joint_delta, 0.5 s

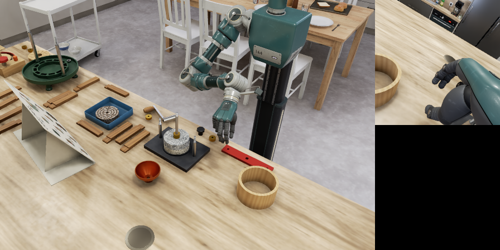R joints 39 18 -60 119 6 -83 65, 495 99 167, 22 25 -94, 96 12 25, 40, tips 15 19 124, 24 74 126, 6 74 125, -10 40 66, -21 39 59. Torso joints 849. Base. Camera 1364 598 1020, -61 -49 -63, -64 77 2

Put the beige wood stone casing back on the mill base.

R519345350353354531478496t500502500i500498500m500498500r499500500l500499500 B500500500
